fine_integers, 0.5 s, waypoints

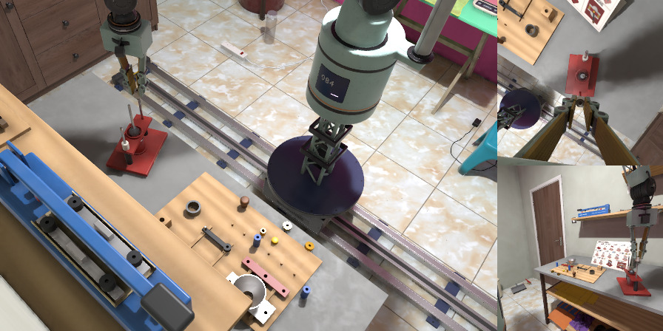R 678 -413 248, 0 0 -100, 43 -90 0, 19. Camera 1284 482 1262, -49 -34 -80, -65 76 7
67815,-41262,24847,-30606,-6979,-6,1950

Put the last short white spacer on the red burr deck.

67827,-41270,23487,-30602,-6979,-6,1076
